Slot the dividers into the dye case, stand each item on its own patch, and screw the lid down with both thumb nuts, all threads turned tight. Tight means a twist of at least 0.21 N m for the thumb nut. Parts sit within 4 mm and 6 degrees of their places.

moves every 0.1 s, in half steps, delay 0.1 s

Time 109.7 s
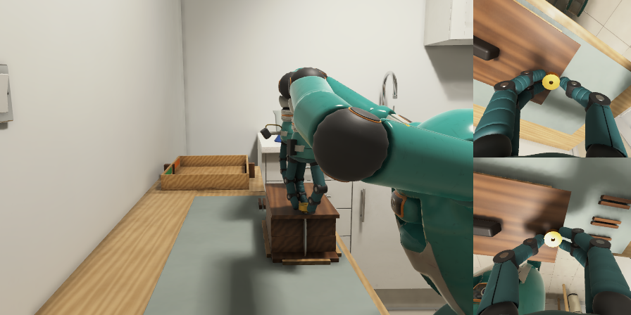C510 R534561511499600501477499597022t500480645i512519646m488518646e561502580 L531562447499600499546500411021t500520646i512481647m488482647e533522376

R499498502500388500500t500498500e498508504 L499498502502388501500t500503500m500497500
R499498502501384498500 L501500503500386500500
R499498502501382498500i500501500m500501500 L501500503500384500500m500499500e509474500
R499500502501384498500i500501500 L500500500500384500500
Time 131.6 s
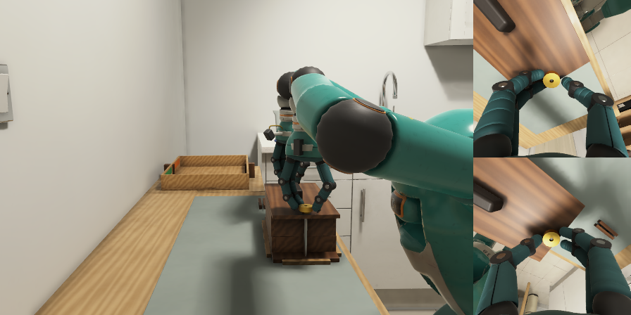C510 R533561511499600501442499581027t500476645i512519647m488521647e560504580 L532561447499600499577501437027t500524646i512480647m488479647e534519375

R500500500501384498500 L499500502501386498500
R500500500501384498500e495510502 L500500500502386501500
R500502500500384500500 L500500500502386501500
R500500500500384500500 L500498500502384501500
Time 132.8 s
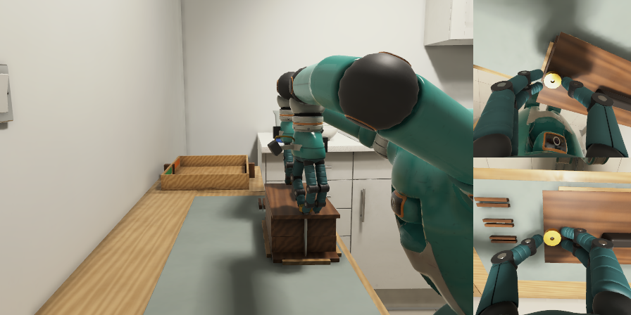C510 R533561511499600501515501401028t500477646i512522647m488522647e556513582 L532562447499600499463500593028t500523646i512478647m488478647e541505374

R500502500501384498500 L500500500502384501500
R500500500503384499500e494508499 L500500500500386500500
R500500500500384500500 L500500500500386500500
R500500500500384500500 L500500500500386500500e514476503
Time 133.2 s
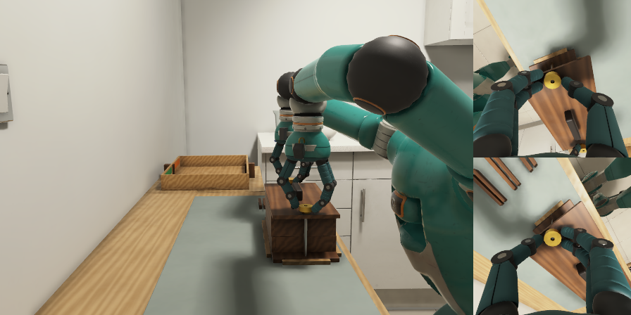C510 R533561511499600501578501438028t500477646i512522647m488522647e554516581 L532562447499600500410499543028t500523646i512478647m488478647e543500374

R500500500501384498500 L500500500502386501500
R500500500501384498500 L500500500502386501500
R500500500500384500500e494512499 L500500500500386500500e502494501
R500500500500384500500 L500500500500384500500
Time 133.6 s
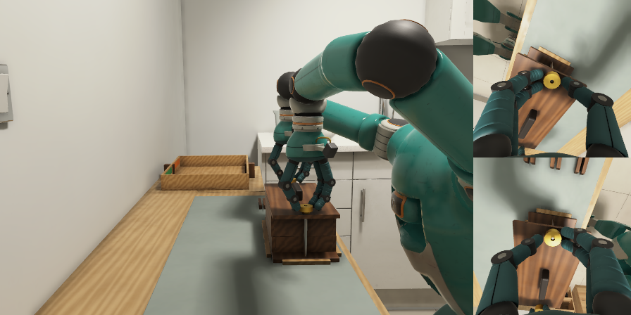C510 R533561511499600501596501529028t500477646i512522647m488522647e552520581 L532561447498600500412498452028t500523646i512478647m488478647e546495375

R500500500500394500500 L500500500502392501500
R500502500500432500500 L500500500500432500500
R500500500500474500500 L500500500
L500500500500496500500
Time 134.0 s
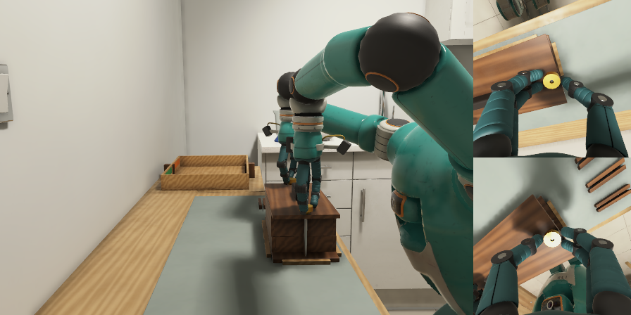C510 R533561511498600500554500584028t500477646i512522647m488522647e551522581 L532561447499600499465499406028t500523646i512478647m488478647e547493375

hold
hold
R501500498500504500500t500505500i500496500m500496500 L500500500500504500500t500495500i500505500m500506500
R501500498500506500500i500495500m500495500 L500502500500506500500
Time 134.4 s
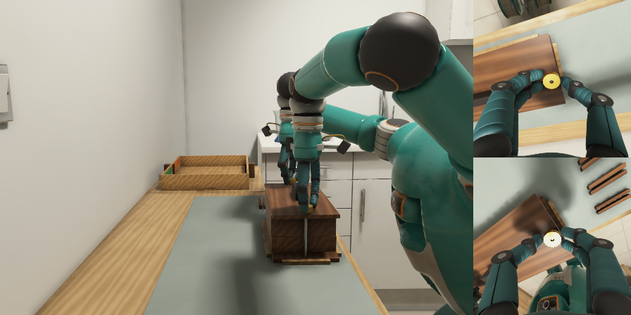C510 R533561511499600500552500585028t500477646i512522647m488522647e551523581 L532561447499600499467499406028t500523646i512478647m488478647e547493376

R500502500500506500500t500505500m500495500 L500504500500508500500t500495500i500505500m500507499
R500502500500512500500t500500499i500495500m500495500 L500502500500514500500t500499500i500505500m500507499
R502502501500536500500i500495500m500499500e505492503 L500502500500550500500i500506500m500501500
R500502500500560500500t500504499i500499500m500498499 L500502500500588500500t500496499i500502499m500503499
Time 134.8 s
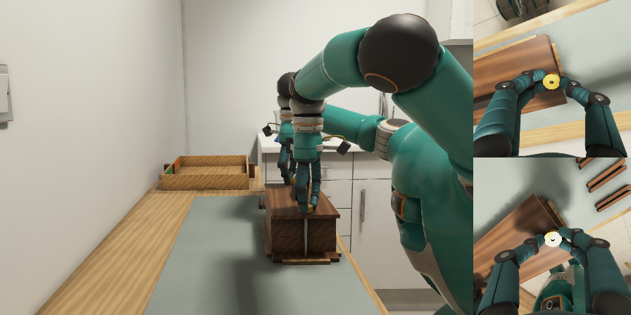C510 R533561511499600500555500583021t500481646i512518647m488518647e551522581 L532562447499600499462499407020t500520646i512483647m488482647e547494375

R500500500500574500500t500510497i500497498m500495498 L501502498498608499500t500490497i500504498m500506498e488518496
R500500500500576500500t500512497i500496498m500493498 L501502498498612499500t500486495i500507497m500509497
R500500500500576500500i500494498 L502502501498612499500t500488496m500508497
R500500500499576502500i500494498m500493498e508486502 L503500499498612499500t500488495m500509496e488522496
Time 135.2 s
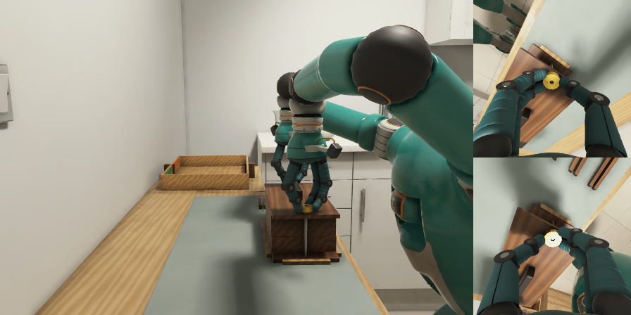C510 R533561511499600501586501551019t500481645i512517646m488517647e552520581 L531562447499600499415498448018t500519646i512484647m488483647e544498374

R502500501499576502500t500511496i500493497m500492497 L503500499500612500500t500486495i500508497m500510497
R503500499500576500500 L503500499500612500500t500486494m500510496e490520497
R501500498500576500500 L503500499498612499500
R501500498500576500500t500513495i500492497m500491497 L503500499498612499500
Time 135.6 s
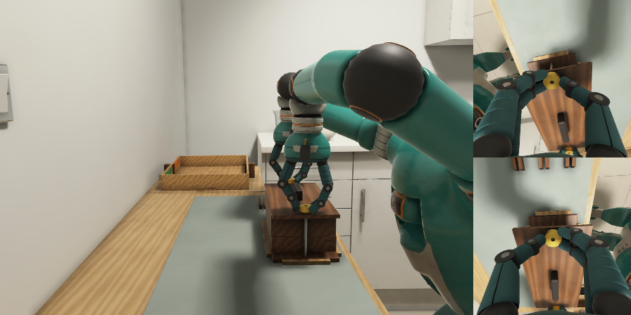C510 R533561511499600501600502491017t500482645i512516646m488517646e553518582 L531562447498600500407499537017t500519646i512485646m488484647e542503374

R501500498500576500500i500491497 L503500499498612499500e492516498
R501500498500576500500e508484502 L501500498500612500500
R501500498499576502500 L501500498500612500500
R501500498499576502500 L502500496498612499500
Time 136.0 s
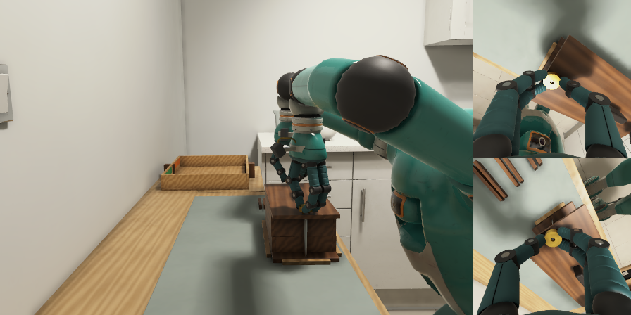C510 R533561511499600501579501439017t500482645i512516646m488517646e554515581 L531562448499600500464500593017t500519645i512485646m488484646e540507374

R501500498500576500500 L501500498498610499500
R499500497500576500500 L501500498498612499500e491520500
R499500497499576502500 L502500496500612500500
R499500497499572502500e506488501 L501500498500604500500t500487495i500507497m500508497
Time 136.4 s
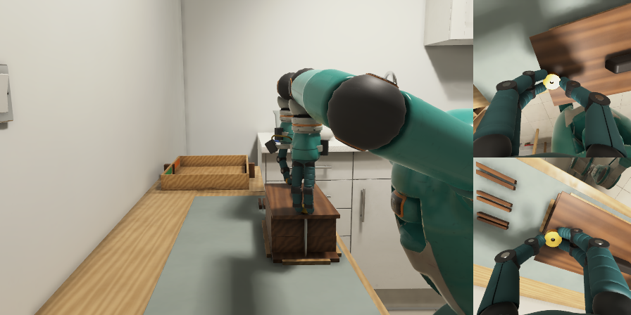C510 R534561511499600501535501406017t500482645i512516646m488516646e555514581 L532562448499600499543501590017t500519645i512485646m488484646e537512374

R499500497500546500500 L501500498500566500500t500486495i500508497m500509497
L501500498500526500500
hold
Li500509497m500510497
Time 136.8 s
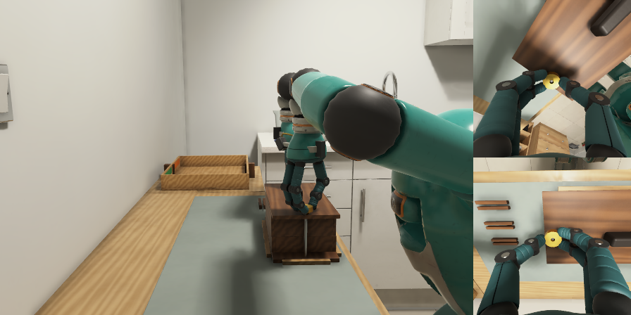C510 R534561511499600501501501400017t500482645i512516646m488516646e556512581 L532562448499600500582501558017t500518645i512484646m488484646e536515374

R499500497499500502500t500510496i500494498m500493497 Lt500490497i500507498m500507498
R498498499499502502500t500503499i500498499m500498499 L499498497500500500500t500497499i500502499m500503499
Rt500499500i500501500m500501500 Lt500501500i500499500m500499500
R498498499500492500500t500498500i500502500m500502500 L501498498500492500500t500502500i500498500m500498500
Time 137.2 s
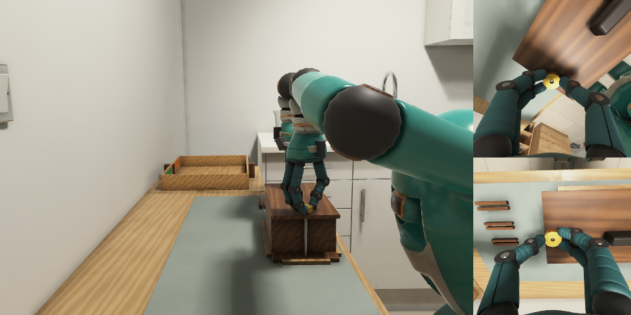C510 R534561511498600501500501400018t500481646i512516646m488517646e556512582 L532562448499600500582501557018t500519646i512484647m488484647e536515374

R498496499500482500500t500497500i500503500m500503500 L501498498500478500500t500503500i500497500m500496500
R498498499500482500500t500497500i500503500m500504500 L501498498500450500500i500496500m500496500
R500500500500488500500i500503500m500503500 L500498500500424500500e509478500
R500500500500490500500m500502500 L500498500500412500500i500497500m500498500
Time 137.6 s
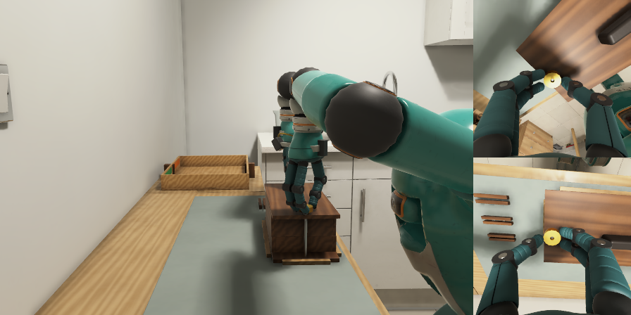C510 R533561511498600500510501400026t500477646i512520646m488520646e556512582 L532562447499600500565501576025t500523646i512480647m488480647e537514374

R500498500500490500500 L500498500500410500500
R500500500500490500500m500501500 L500500500500412500500m500499500
R500500500500492500500 L500500500500418500500
Ri500501500 L500500500500448500500
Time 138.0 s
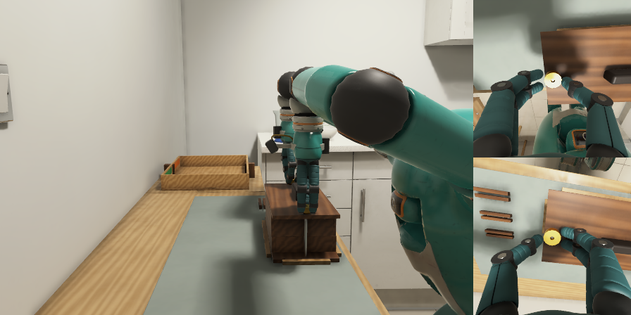C510 R533561511498600500517501401028t500477646i512521646m488522647e556513582 L532562447499600499505501600028t500523646i512478647m488478647e538510374

L500500500500480500500
hold
hold
R503502499t500505500i500497500m500496500 L498502504500502500500t500495500i500505500m500505500
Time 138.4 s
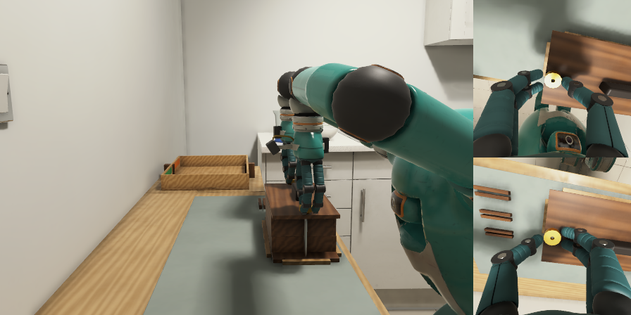C510 R533560511498600500518501402028t500477646i512522646m488522647e556513582 L532562447499600499489501599028t500523646i512478647m488478647e539509374

R503502499500502500500t500506500i500496500m500495500 L496502503500504500500t500494500m500506500e501496503
R502502501500504500500t500506500i500496500m500495500 L496502503500506500500t500494500i500505500m500506500
R502502501500506500500t500500499i500496500m500495500 L498502499500506500500t500500499i500505500m500506500
R501502498500506500500i500496500m500499500 L498504499500504500500t500494498i500504499m500505499
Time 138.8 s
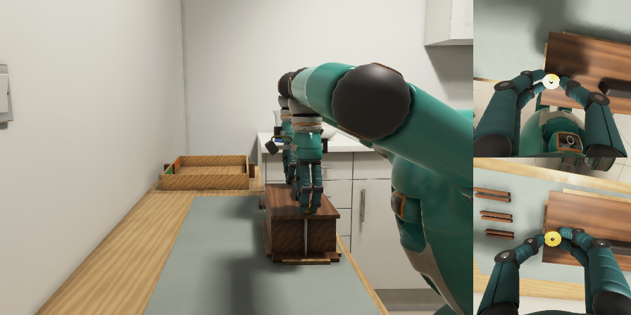C510 R534561511498600500516501401021t500480646i512519646m488519647e556513582 L531562448499600499492501600020t500519646i512482647m488482647e539508374

R501504498501512498500i500496500 L500504500500506500500t500484493i500511495m500512495
R500502500500550500500i500496501m500501500 L500502500500520500500t500474488i500517492m500517492
R499502502500590500500i500496500e507486499 L500502500500532500500t500472487i500519492m500520491
R500500500499610502500t500505499i500497499m500495499 L500502500500538500500i500518493
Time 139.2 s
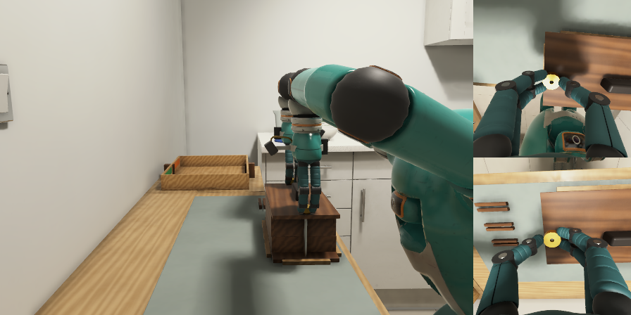C510 R534561511499600501490500401021t500479645i512515647m488518647e556513582 L531562448499600499503501600016t500518645i512485646m488485646e538509374

R498500499499616502500t500515494i500490495m500487495 L498502499500540500500t500474487
R497500501499616502500t500524489i500483492m500480492e507486499 L498500499500540500500
R497500501500616500500t500519492i500486494m500484494 L498500499500538500500
R499500502500616500500t500519492i500486494m500484494 L498502499500538500500
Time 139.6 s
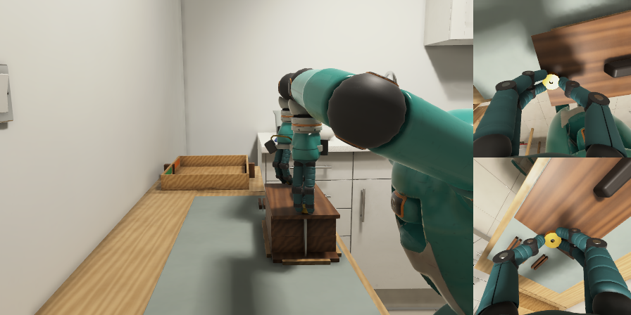C510 R534561511498600501419499441017t500481644i512514646m488516646e557509581 L531562448499600499531501595016t500517645i512485646m488485646e537511374

R499500502499616502500t500521491i500484493m500482493e509484500 L498502499500540500500e501504498
R498500504499616502500t500523489i500482492m500480492 L498500499500540500500
R500498504500616500500 L498500499500540500500
R500500504500616500500e509486500 L498502499500540500500
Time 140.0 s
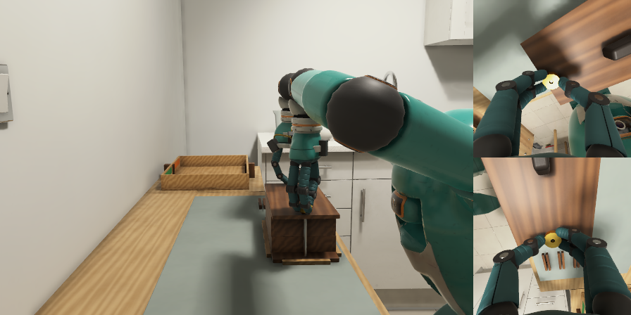C510 R534561511498600500402498522016t500482644i512513646m488516646e559507581 L532562448499600500557501583015t500517645i512485646m488485646e537512374

R501500503500608500500 L498500499499536502500
R501498503500570500500 L499500497499524502500
R500500504500528500500
Rt500523489i500488494m500479491
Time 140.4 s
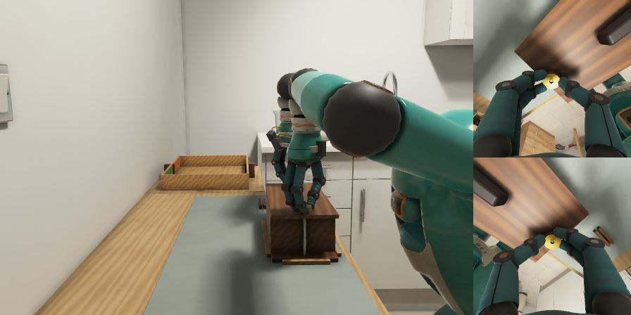C510 R533561511499600500433499574014t500482644i512509645m488517647e560504581 L531562448499600500572501569015t500518645i512484646m488486646e536514375

hold
R504498505502506501500 L499500497500508500500
R504498505500538500500 L499500497500540500500
R504500505500566500500 L499500497498568499500
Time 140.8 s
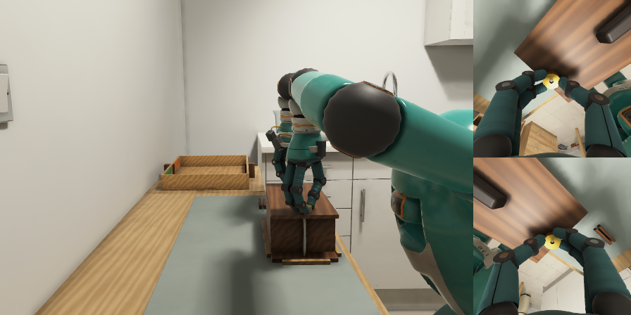C510 R533561511498600500438498578014t500482644i512509645m488517647e560504581 L531562448499600500576501565015t500518645i512484646m488486646e536514375

R504498505501554498500 L498500499498554499500e496506503
Ri500491495m500477490
hold
hold
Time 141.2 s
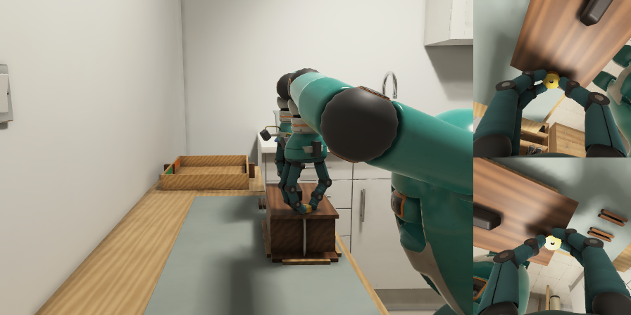C510 R533561511498600500463499593013t500482644i512507644m488518647e560504580 L531562448499600499592501540015t500518645i512484646m488486646e535515375

R507498504500540500500e509490500 L498500499499540502500
R507498504500572500500e510486498 L498500499499574502500
R507498504500556500500 L500500500500558500500
R508498502501524498500i500493497m500474489 Li500520491m500516492
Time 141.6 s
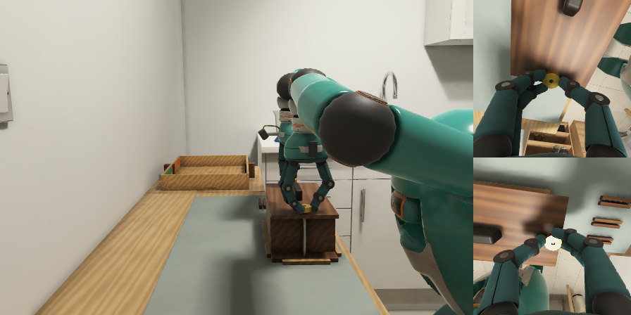C510 R533562511498600500492499600013t500483644i512506644m488519647e561502580 L531562447499600499599501511016t500518645i512483646m488487646e535517375

Rm500472488 L498500504502506501500
Rt500523489i500499500 Li500522491m500514494
Ri500502502m500470487
Rt500518493m500477491 Lt500480491i500517494m500510496
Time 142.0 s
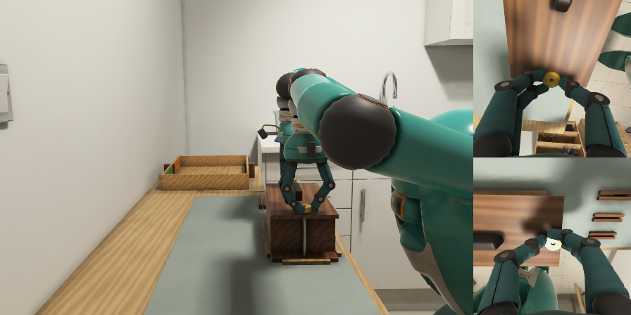C510 R533561511498600501498499600010t500484644i512501641m488520647e561502580 L531562447499600499600501506015t500518645i512483646m488488645e535517375

R510500503499498497500t500506498i500501500m500492498 L499498506500498500500t500493498i500506499m500503499
R510498503499496497500t500499500m500501500 L499498506500496500500t500501500i500499500m500499500
R510498503499496497500t500498500i500502500m500502500 L500498504500496500500t500502500i500498500m500498500
R510498503500494500500t500497499i500504500m500503499 L500498504502496501500t500502500i500497500m500497500
Rt500497499i500506501m500504499 L500496504t500503500i500496500m500496500
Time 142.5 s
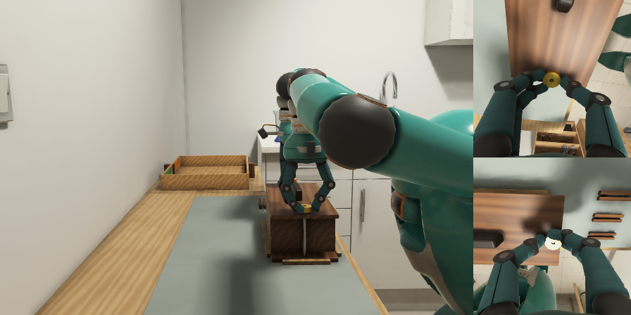C510 R533561511498600501496499600013t500481645i512501641m488522648e561502580 L531562447499600499600501507019t500520646i512481647m488487646e535517375

R508494502t500487500i500521504m500510499 L500492504499498502500t500512500i500488500m500483501
R508478502t500480501i500542505m500515500 L503476504t500521499i500483500m500475500
R509456505t500485501i500546505m500512500 L503458499t500515499m500479500
R510436512i500531502 L507438488t500507500m500489500
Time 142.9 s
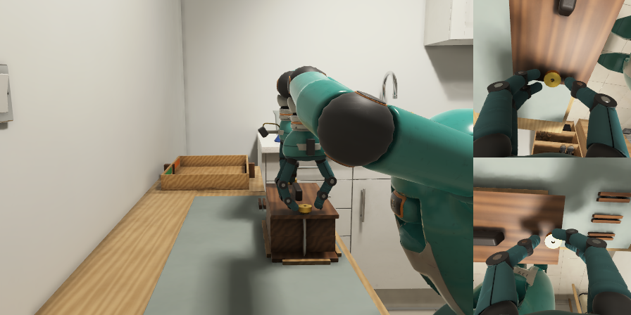C510 R533560511498600500494499600029t500473644i512508641m488528647e561501580 L531561448499600499600501509036t500528646i512474647m488477646e535516376

R510426523i500506501 L509428473m500497500e525460482
R517422541i500495501 L514422456e545446462
R524426553 L519426447e546458456
R521442547i500496500 L519442456e535476464
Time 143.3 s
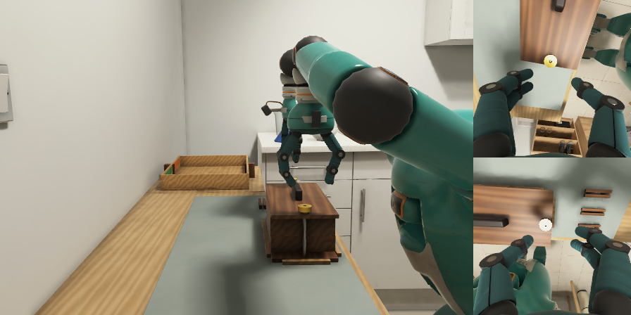C510 R536544516498600500494499600062t500461645i512542646m488538647e567499583 L533546442499600499600502509060t500540646i512463647m488461646e540508372

R513464532501500498500 L511464470e526482475
R504484514 L504484484e517486489
hold
hold
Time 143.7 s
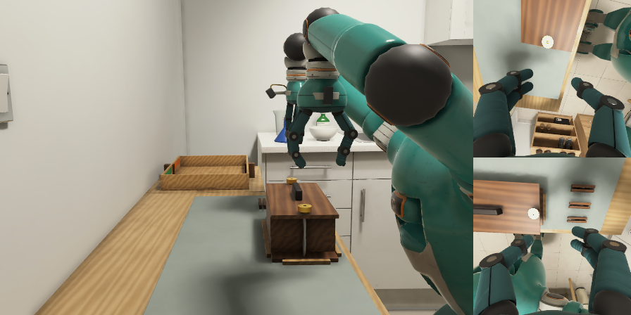C510 R539536523498600500494500600060t500461645i512538646m488538647e573499587 L536537435499600499600502509060t500539646i512463647m488461646e547503366

R500500500
R500502500500496500500t500504500i500496500m500496500 L499502502t500496500i500504500m500504500
R497510494500476500500t500512500i500488500m500488500 L496508507500494500500t500488500i500512500m500512500
R494520486500452500500i500488500m500488500 L496516512500488500500t500488500i500512500m500512500
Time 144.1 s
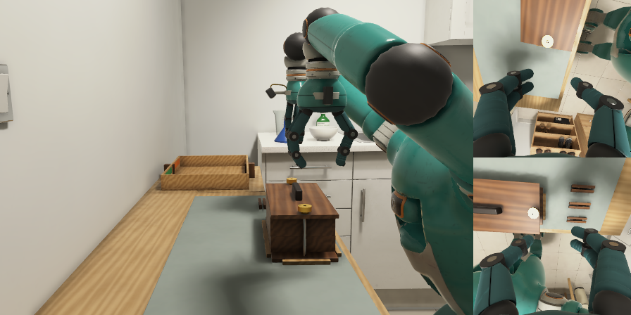C510 R539536524499600501493499600059t500462645i512538646m488537647e573499586 L536537435499600499600501509059t500539646i512463647m488462646e547503366

R491530479500426500500t500511500i500488500m500489500e482502491 L495520513500486500500t500488500i500511500m500512500
R489536474501408498500t500506499i500495499m500495499e478504491 L494522515500486500500t500493498i500505499m500505499
R488540471501400498500t500502500i500498500m500497500e471508487 L492532523502480501500t500497500i500503500m500502500
R488540471500398500500t500506499i500495499m500495499e469514486 L490542528502474501500t500494498i500504499m500504499
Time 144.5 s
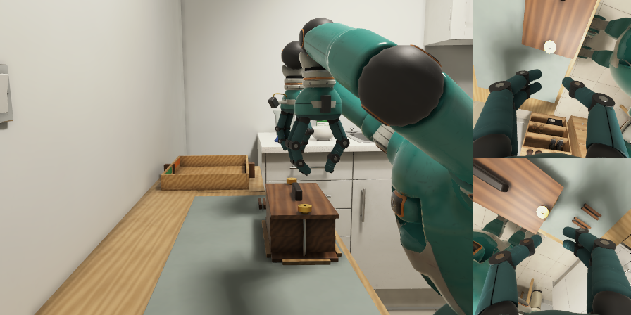C510 R537542519499600501438499578032t500475645i512524646m488524646e569500585 L535541438499600499598501520031t500524645i512476646m488475646e545504368

R487540473500398500500t500514496i500489497m500488497e469516486 L488544532500470500500t500487496i500510497m500510498
R487542473500402500500t500502500i500498500m500498500e470518489 L488548532500470500500t500498500i500502500m500501500
R492550477500418500500t500495502i500503501m500503501e473520491 L489558530502474501500t500505502i500497501
R495556484500440500500i500505502e478522495 L492566523502478501500i500495502
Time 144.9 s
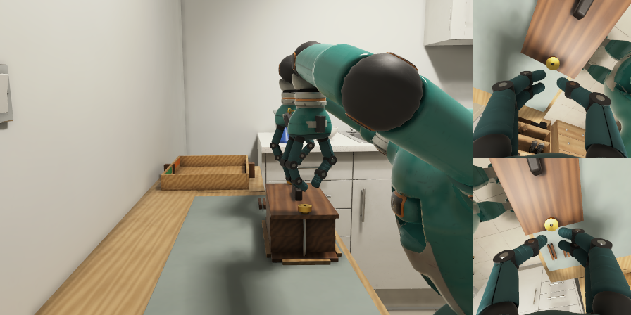C510 R535551513498600501402498517019t500482644i512519645m488518645e562503582 L532552445499600499591502541019t500517644i512481645m488480645e541505372

R497546492500468500500t500496501e487518500 L495554513500486500500
R499532497e495510502 L500534504
R500516500 L500516500
R500504500500500500500
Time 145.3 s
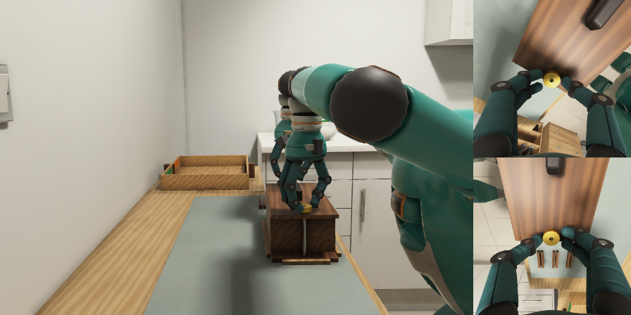C510 R534560511498600501400498497029t500476645i512522647m488522646e559507581 L531562448499600499588502548029t500523646i512478647m488477646e538509375

R500500500
hold
Rt500504500i500496500m500496500 Lt500496500i500505500m500503501
R502500501500502500500t500505500i500495500m500495500 L499500502500502500500t500495500m500504501
R504502502500504500500t500502500i500495500m500495500 L499502502500504500500t500495500i500506500m500504500
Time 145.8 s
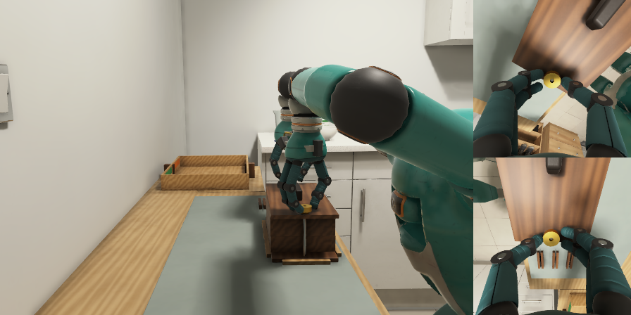C510 R534561511498600501400498497026t500478646i512521647m488521647e558507581 L531562448499600499588502548025t500522646i512480647m488478647e538509374

R502504501500504500500t500499500i500495500m500495500 L499502502500504500500t500499500i500506500m500506500
R499504502500506500500i500495500m500495500 L499502502500504500500t500501500i500501500m500506500
Rt500501500i500499500m500499500 L500502500500506500500m500505500
R500502500500510500500t500511496i500494497m500494497 L500502500500512500500t500493498i500505498m500503499
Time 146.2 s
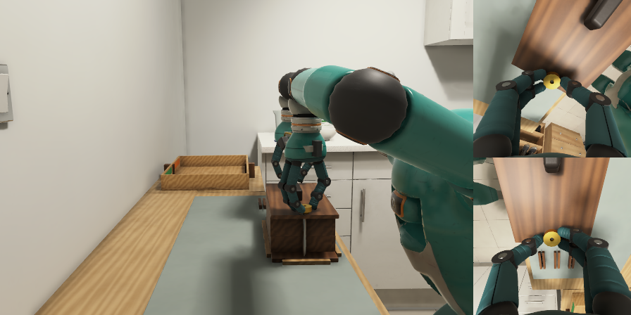C510 R534561511498600501400498500022t500478646i512516647m488516647e559507581 L531562448498600499589502546021t500521646i512483647m488483647e538510375

R502502501500542500500t500520492i500487494m500488494 L500502500500542500500t500484494i500512496m500508496
R500502500500568500500t500522490i500484493m500484493 L500502500500568500500t500481493i500514495m500511495
R500500500500554500500t500523490i500482493m500483493 L500500500500552500500t500481492i500515495m500513495
Rt500525488i500481492m500481492 L499500502t500478490i500517493m500514494
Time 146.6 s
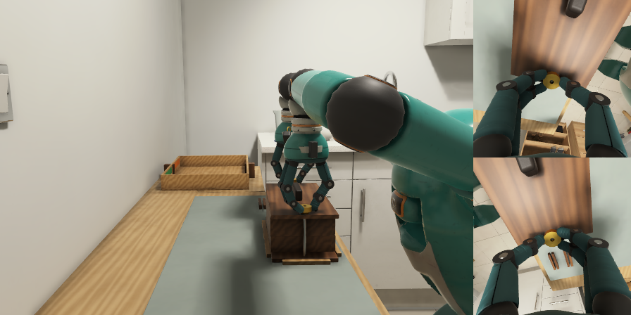C510 R534561511498600501405498532018t500480645i512515646m488516646e559507581 L531562448498600499599502514017t500519645i512484647m488485646e537512374

Ri500483493 L498500504500504500500t500476489i500520492m500515494
Rm500480491 Lt500473487i500522491m500517493
R501500503500506500500 L498500504500508500500
R501500503500538500500 L498500504500542500500i500521491e499502502
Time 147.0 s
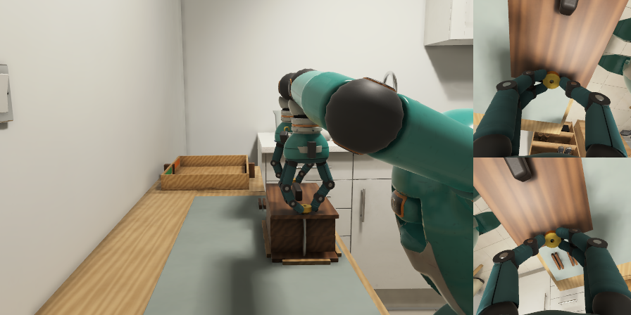C510 R534561511498600501407498536017t500481644i512514645m488516646e559507581 L531562448499600499599501511016t500519645i512484647m488486646e537513374

R501500503500566500500e507488499 L498500504500570500500t500474487m500516493
R503500504500552500500t500523489i500485493m500478490 L499500506500554500500
R502500505500522500500i500487494m500476490 L502498510500522500500t500474487i500524490m500511495
hold
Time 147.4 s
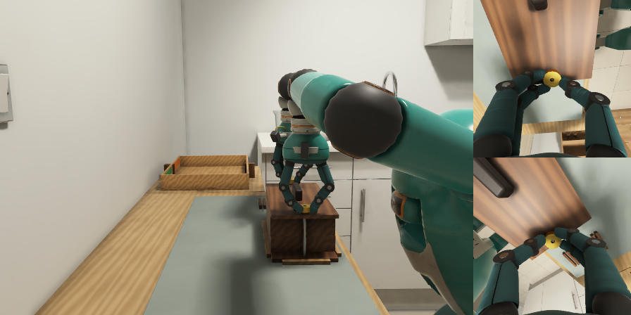C510 R534561511498600501424498565016t500482644i512511645m488518646e559505581 L531563447499600499597501477014t500518645i512483647m488490645e536514374

hold
R502500505500498500500t500517493i500491496m500481493 L502498510t500480491i500519493m500507497
R502498505t500506498i500497499m500493498 L502498510503498499500t500493498i500507498m500502499
R503498506498496499500t500499500i500501500m500501500 L502496510503496499500t500501500i500499500m500499500
